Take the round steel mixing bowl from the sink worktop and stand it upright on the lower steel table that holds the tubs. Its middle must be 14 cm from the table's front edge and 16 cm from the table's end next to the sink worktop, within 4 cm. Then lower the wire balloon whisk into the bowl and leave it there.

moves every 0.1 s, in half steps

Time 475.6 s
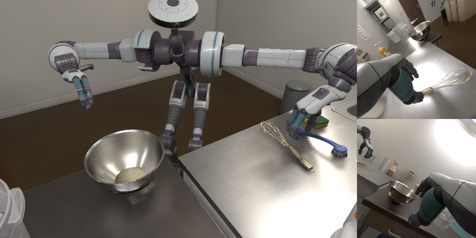C534 R404614456531578445539437432069t521513653i530603655m506603654e326606603 L601625414497600500591503541047t522477653i530409655m506409654e660603523

R500500500 L495528491503508492500t500494499i500505499m500503499
Lt500498500i500500499m500501500
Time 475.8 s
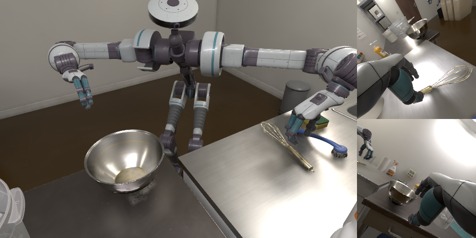C534 R404614456531578446539437432069t521513653i530603655m506603654e326606603 L600627413500600501592500539043t522475653i530412654m506410654e659603521

Li500499500
R500500500 L500498502
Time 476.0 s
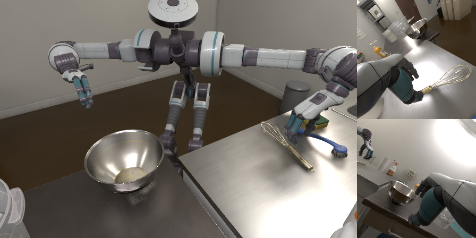C534 R404614456531578446539437432069t521513653i530603655m506603654e326606603 L600627413500600500592500539044t522474653i530410654m506410654e659603520

L500500500m500499500
hold
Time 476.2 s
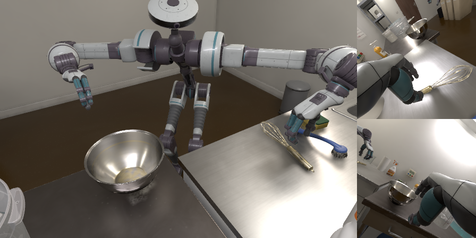C534 R404614456531578446539437432069t521513653i530603655m506603654e326606603 L600627413500600500592500539045t522475653i530409655m506409654e659603521

L500512498
L500532498
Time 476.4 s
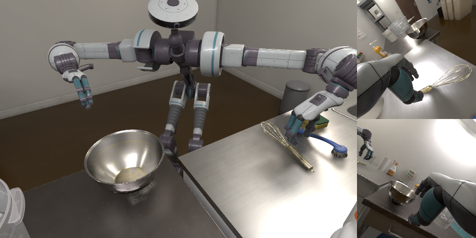C534 R404614456531578446539437432069t521513653i530603655m506603654e326606603 L600628413500600500592500539045t522475653i530409655m506409654e659603521

L503552496500502500500
L503564494
